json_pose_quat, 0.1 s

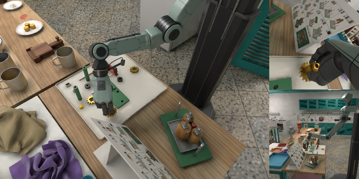R 709 35 87, 1 -1 -100, 51 86 0, 22, tips 20 36 148, 31 77 150, 8 77 150, -13 50 68. Base. Camera 885 490 823, -36 -50 -79, -81 58 0
{"arm": {"position": [0.709, 0.035, 0.087], "rotation": [0.003, 0.266, 0.964, -0.003], "gripper": 0.022, "thumb": [0.020, 0.036, 0.148], "index": [0.031, 0.077, 0.150], "middle": [0.008, 0.077, 0.150], "ring": [-0.013, 0.050, 0.068]}, "base": [0.000, 0.000, 0.000]}

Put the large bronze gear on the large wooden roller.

{"arm": {"position": [0.686, 0.068, 0.096], "rotation": [0.002, 0.269, 0.963, -0.002], "gripper": 0.007, "thumb": [0.023, 0.066, 0.137], "index": [0.028, 0.061, 0.145], "middle": [0.008, 0.062, 0.143], "ring": [-0.013, 0.051, 0.068]}}
